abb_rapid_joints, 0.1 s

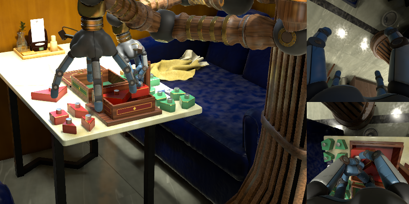R joints 87 82 -100 124 96 -94 64, 411 -419 145, -30 15 -94, 85 -41 -34, 0, tips 0 13 157, 18 0 178, 0 -25 113, -19 0 178. L joints -51 81 66 106 -88 -115 38, 652 184 358, 0 0 -100, 0 -100 0, 195, tips 0 110 179, 110 0 179, 0 -110 179, -110 0 179. Torso joints 240. Base. Camera 773 1525 895, -20 -90 -39, -98 20 2
T_ROB_R: MoveAbsJ [86.9,82.5,-100.1,123.9,95.8,-94.4,64.0], vmax, fine, tool0;
T_ROB_R: g_MoveTo 0.0;
T_ROB_R: Set_thumb [0.0,13.3,156.9];
T_ROB_R: Set_index [18.1,0.1,178.0];
T_ROB_R: Set_middle [0.0,-24.7,112.9];
T_ROB_R: Set_ring [-18.8,0.2,178.1];
T_ROB_L: MoveAbsJ [-51.4,81.3,65.9,106.1,-87.7,-115.4,37.7], vmax, fine, tool0;
T_ROB_L: g_MoveTo 195.4;
T_ROB_L: Set_thumb [0.0,109.7,178.9];
T_ROB_L: Set_index [109.8,0.0,178.8];
T_ROB_L: Set_middle [0.0,-109.8,178.8];
T_ROB_L: Set_ring [-109.8,0.0,178.8];
Set_torso [239.8];
Set_base [0.0,0.0,0.0];

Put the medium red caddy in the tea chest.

T_ROB_R: MoveAbsJ [86.8,81.8,-100.9,123.5,94.9,-94.1,63.8], vmax, fine, tool0;
T_ROB_R: Set_thumb [0.0,14.8,155.8];
T_ROB_R: Set_index [7.2,0.0,172.6];
T_ROB_R: Set_middle [0.0,-26.3,114.1];
T_ROB_R: Set_ring [-7.3,0.0,172.2];
